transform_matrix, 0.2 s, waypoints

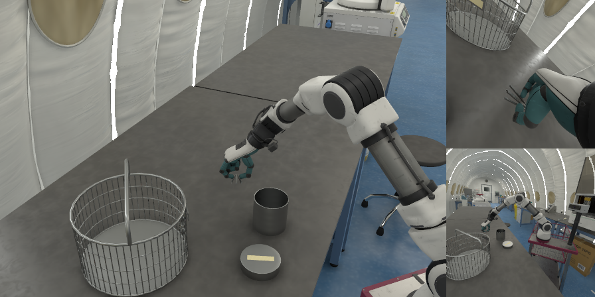R 515 -732 62, 0 0 -100, 93 -36 0, 8, tips 18 30 107, 18 61 108, 6 44 65, -10 42 58. Camera 939 283 831, -30 -80 -51, -94 34 1
matrix: 0.360 0.933 -0.004 0.515 0.933 -0.360 0.002 -0.732 0.001 -0.004 -1.000 0.062; gripper: 0.008; thumb: 0.018 0.030 0.107; index: 0.018 0.061 0.108; middle: 0.006 0.044 0.065; ring: -0.010 0.042 0.058

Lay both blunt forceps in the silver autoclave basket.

gripper: 0.004; thumb: 0.017 0.032 0.105; index: 0.019 0.057 0.106; ring: -0.010 0.041 0.058
